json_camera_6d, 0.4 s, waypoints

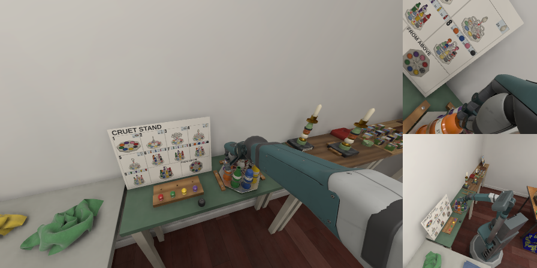R 132 122 614, 10 71 69, -30 -64 71, 0, tips 15 44 123, 24 51 126, 7 51 126. Base. Camera 571, 0 -83 -55
{"arm": {"position": [0.132, 0.122, 0.614], "rotation": [-0.950, 0.277, -0.146, -0.296, -0.643, 0.707], "gripper": 0.000, "thumb": [0.015, 0.044, 0.123], "index": [0.024, 0.051, 0.126], "middle": [0.007, 0.051, 0.126]}, "base": [0.000, 0.000, 0.000]}

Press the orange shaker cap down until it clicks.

{"arm": {"position": [0.134, 0.143, 0.629], "rotation": [-0.949, 0.278, -0.151, -0.299, -0.633, 0.714], "gripper": 0.000, "thumb": [0.016, 0.048, 0.122], "index": [0.023, 0.048, 0.124], "middle": [0.006, 0.048, 0.123]}, "base": [0.000, 0.000, 0.000]}
